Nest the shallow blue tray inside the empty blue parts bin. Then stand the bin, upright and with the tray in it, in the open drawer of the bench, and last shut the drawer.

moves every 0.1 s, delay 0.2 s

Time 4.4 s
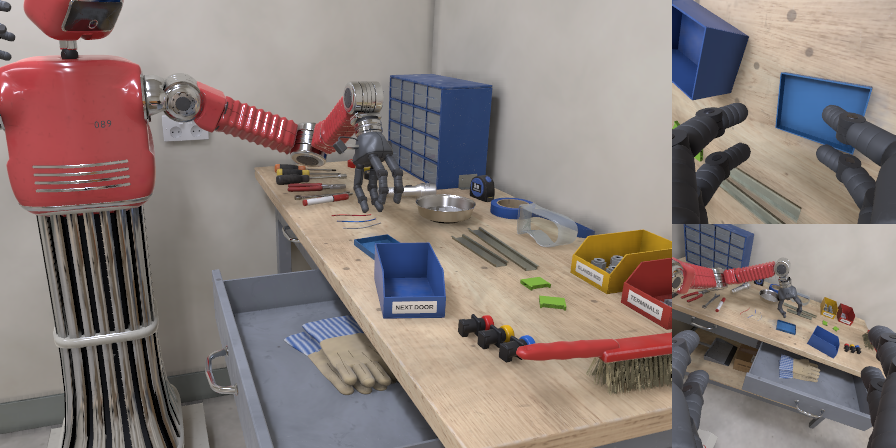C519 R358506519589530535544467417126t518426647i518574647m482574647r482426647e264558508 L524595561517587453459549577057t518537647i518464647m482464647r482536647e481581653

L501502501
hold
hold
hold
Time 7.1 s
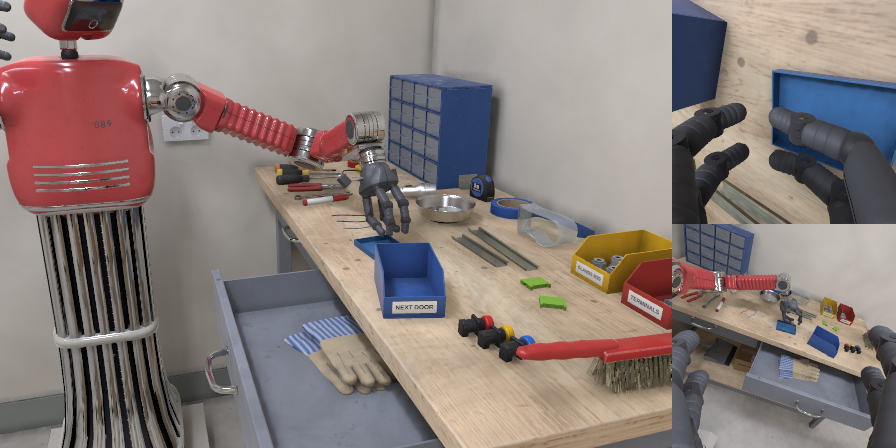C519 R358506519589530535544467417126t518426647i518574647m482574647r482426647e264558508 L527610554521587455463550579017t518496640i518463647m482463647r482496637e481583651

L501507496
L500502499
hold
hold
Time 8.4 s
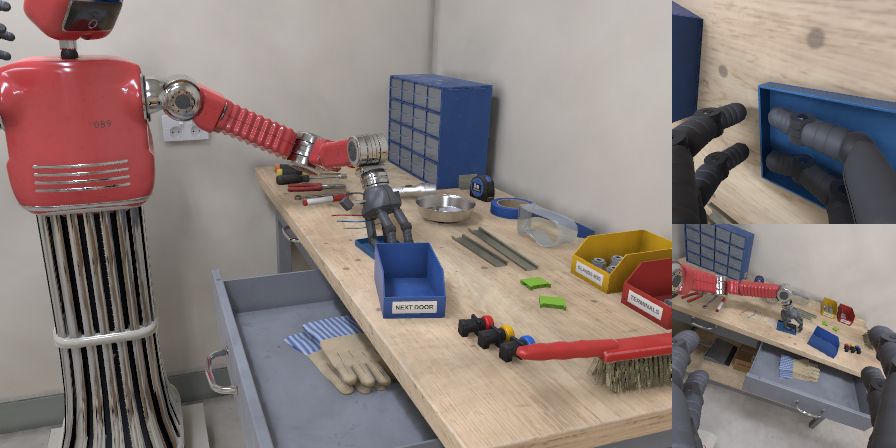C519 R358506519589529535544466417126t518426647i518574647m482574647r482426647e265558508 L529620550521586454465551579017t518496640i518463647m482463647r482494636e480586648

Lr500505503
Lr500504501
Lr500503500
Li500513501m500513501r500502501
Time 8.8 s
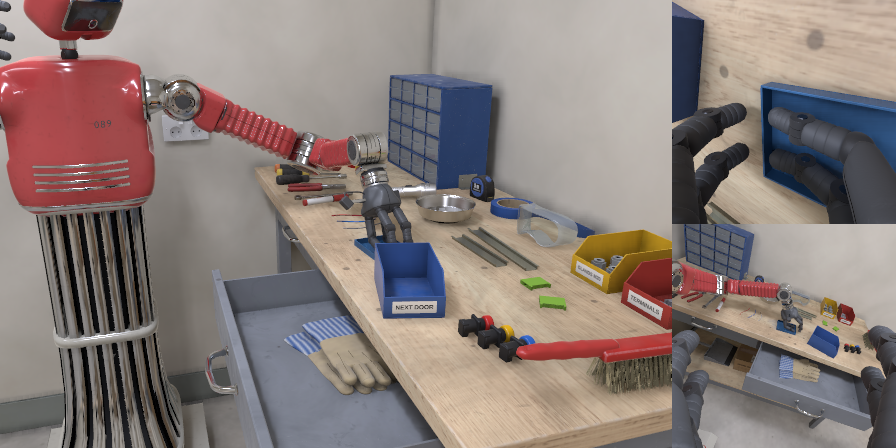C519 R358506519589529535544467417126t518426647i518574647m482574647r482426647e265558508 L529619550521587455464550579017t518496640i518463647m482463647r482497639e480585648

Li500515499m500515499r500500499
L501499500i500515499m500515499r500499500
Li500516498m500516498
Li500514498m500514498
Li500514497m500515497
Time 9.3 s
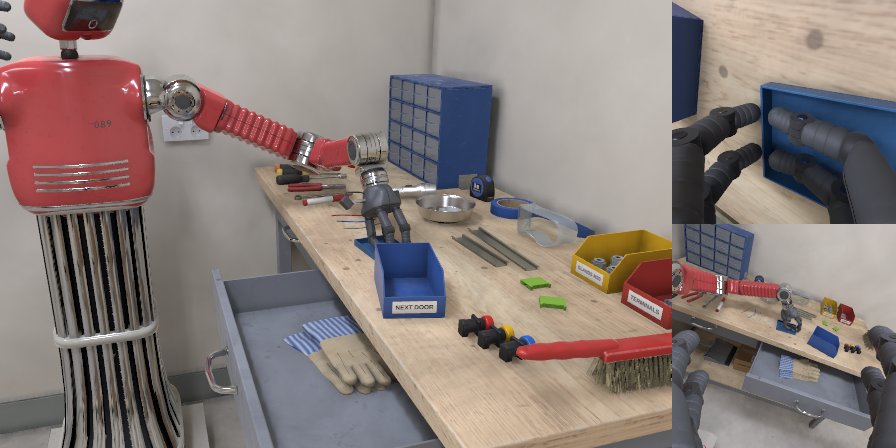C519 R358506519589530535544467417126t518426647i518574647m482574647r482426647e264558508 L529619550521587455464550579004t518496640i518475646m482475646r482496637e480585648

L499499501i500515495m500516495
Lt500498499i500515495m500516494
Lr500498499
Lr500496497
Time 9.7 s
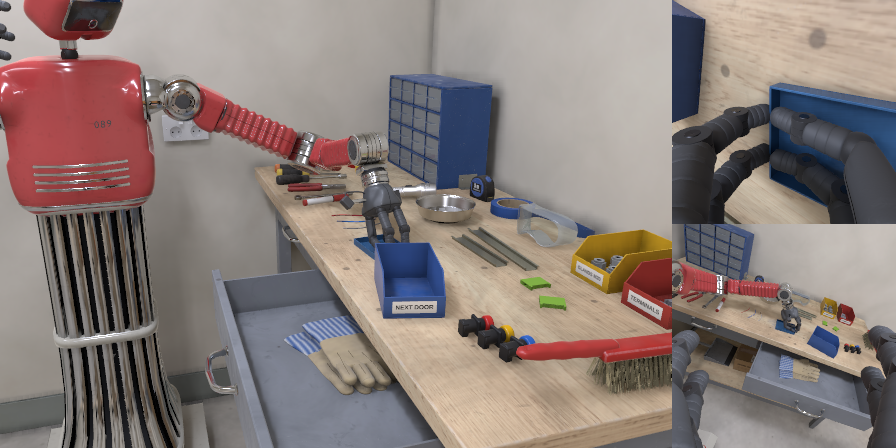C519 R358506519589529535544467417126t518426647i518574647m482574647r482426647e264558508 L529619550521587455464550579000t518497641i518485646m482484646r482497638e480585648

Lt500496499r500494496
hold
hold
L500491501
L500481500
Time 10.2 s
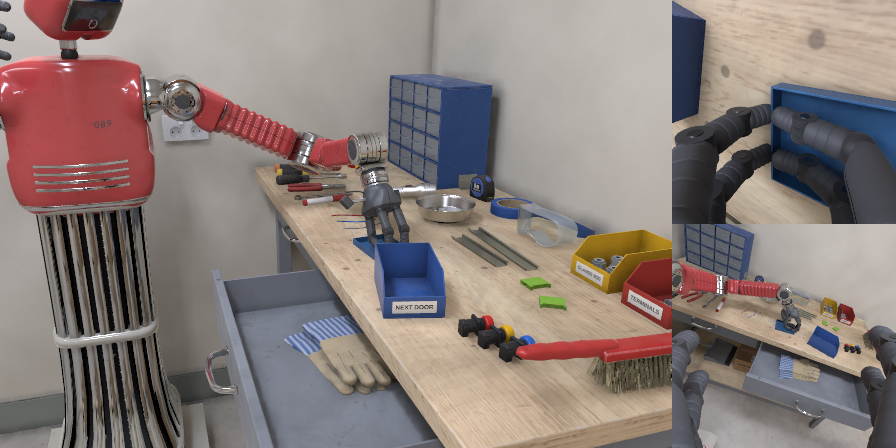C519 R358506519589529535544467417126t518426647i518574647m482574647r482426647e264558508 L529619550521587455464550579000t518498641i518486646m482486646r482498638e480585648

L500468500
L500461500
L501455497
L500458493500502500500
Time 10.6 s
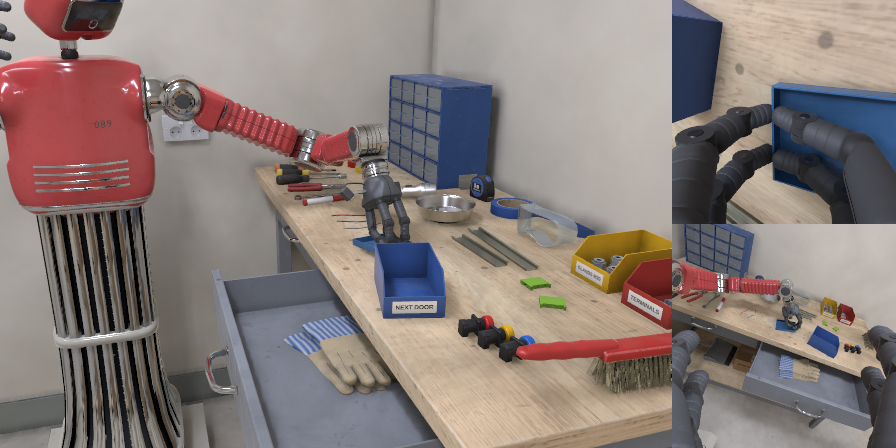C519 R359506519589530535544467417126t518426647i518574647m482574647r482426647e264558508 L529614550521587455464550579000t518498642i518486646m482486646r482499638e482582648

L500467486500503500500
L501477480500504500500e510475486
L502483478500504500500e509478483
L503487476499505500500e504497474
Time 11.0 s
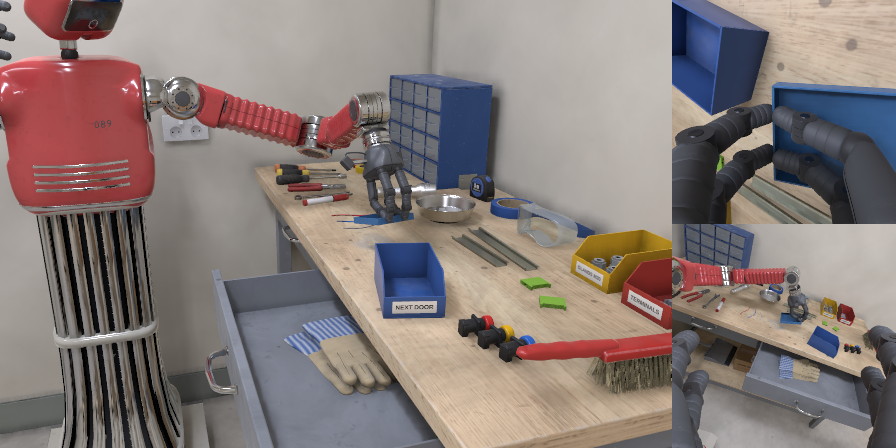C519 R358506519589530535544466417126t518426647i518574647m482574647r482426647e264558508 L529596547520587454466550580000t518498642i518486646m482487646r482499638e486573645

L503492472499506500500e499515462
L502496467499506501500e495522453
L502498463500507500500e493517449
L502498456500508500500
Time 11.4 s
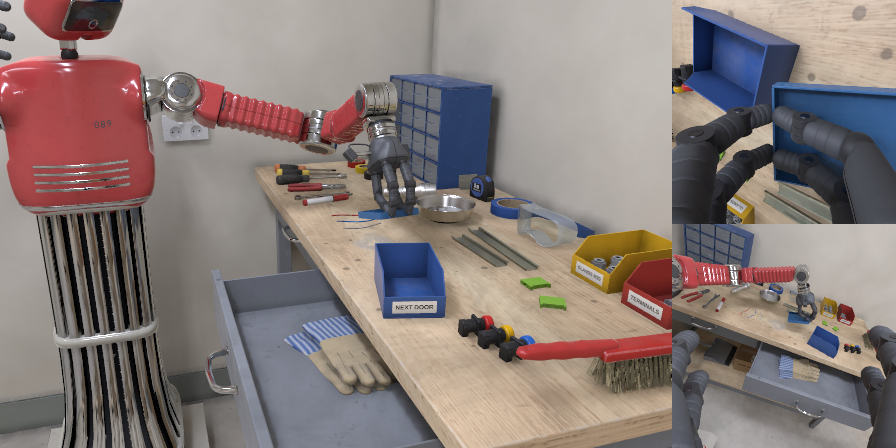C519 R358506519589530535544466417126t518426647i518574647m482574647r482426647e264558508 L530591538517587453471550581000t518498642i518486646m482487646r482499638e488570634

L503498449500509500500
L503497445499510500500e487491436
L503497448499510499500
L503498451499509499500
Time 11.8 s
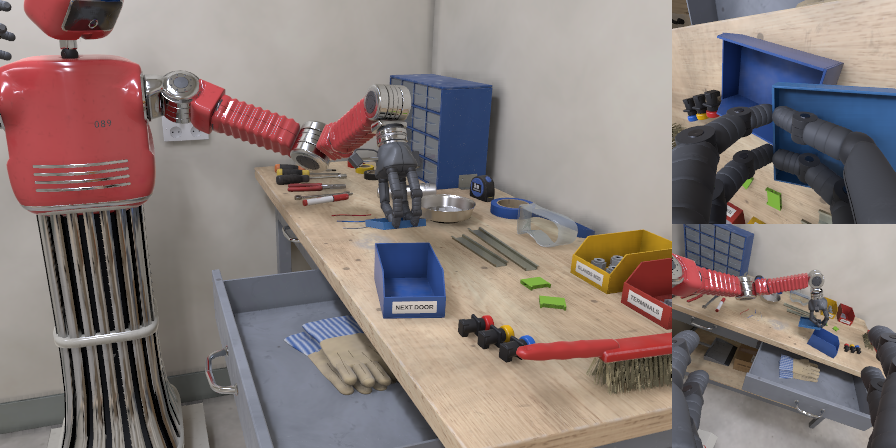C519 R358506519589530535544466417126t518426647i518574647m482574647r482426647e264558508 L531591518510587451481550585000t518498642i518486646m482487646r482499638e485573610

L503497460500507499500
L502498472500505499500
L502498482499503499500
hold
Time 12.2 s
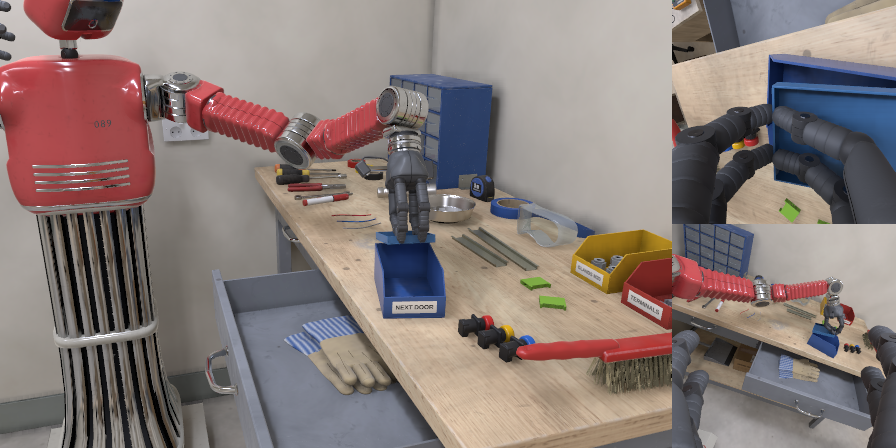C519 R358506518589530535544467417126t518426647i518574647m482574647r482426647e264558508 L532591500504587450491550586000t518498642i518486646m482487646r482499638e479564587

hold
hold
hold
L496505500
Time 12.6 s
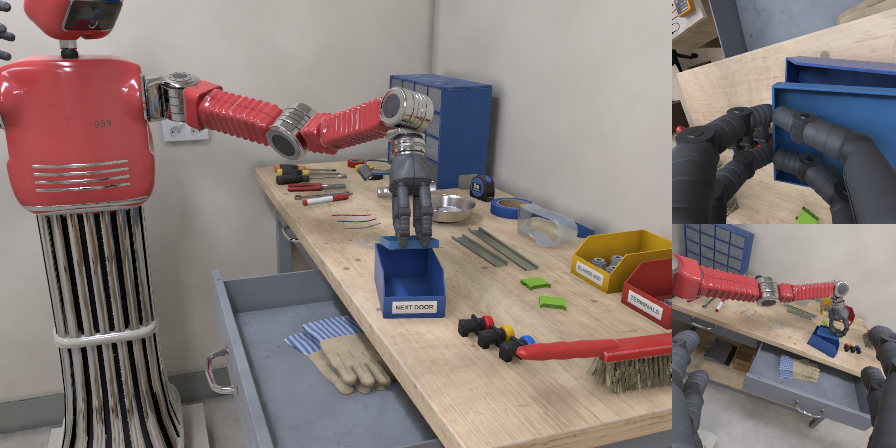C519 R358506518589530535544467417126t518426647i518574647m482574647r482426647e264558508 L532591493502586450495550586000t518498642i518486646m482487646r482499638e477559581

L493513500501499500500
L494522501
L498526501500500500500
L499530501
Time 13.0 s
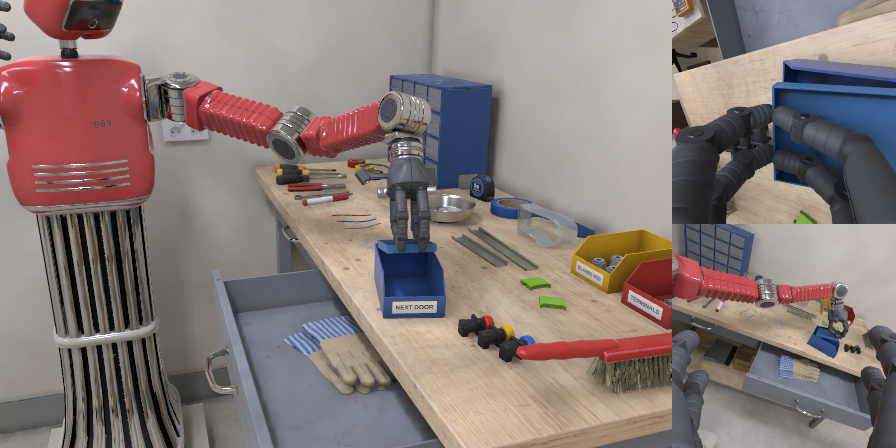C519 R358506519589530535544467417126t518426647i518574647m482574647r482426647e264558508 L531593493503587450495550587000t518498642i518486646m482487646r482499638e477562582

L499531501
L500529501
L500527501
L500521501
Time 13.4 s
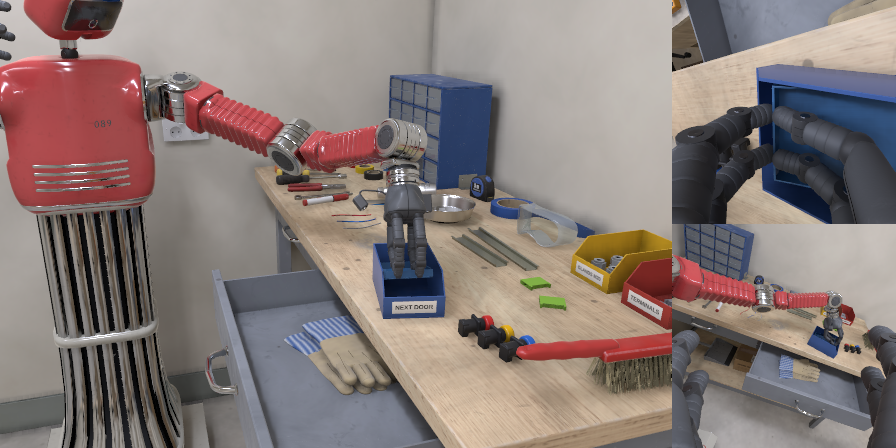C519 R359506518589530535544467417126t518426647i518574647m482574647r482426647e264558508 L530606493503587450495550587000t518498642i518486646m482487646r482499638e476568584

L500515501
L500510501
L499509500
L499505501
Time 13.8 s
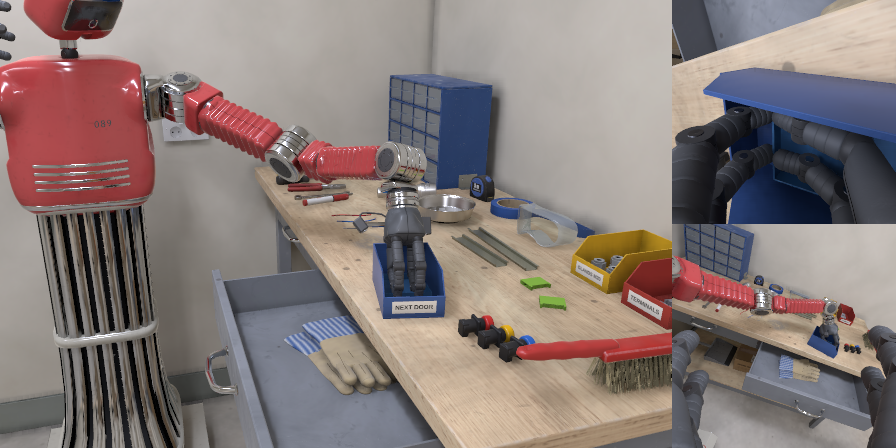C519 R358506518589530535544467417126t518426647i518574647m482574647r482426647e264558508 L531615493503587450495550587000t518498642i518486646m482487646r482499638e475572584

hold
hold
hold
Lt500497497i500492500m500492500r500496499
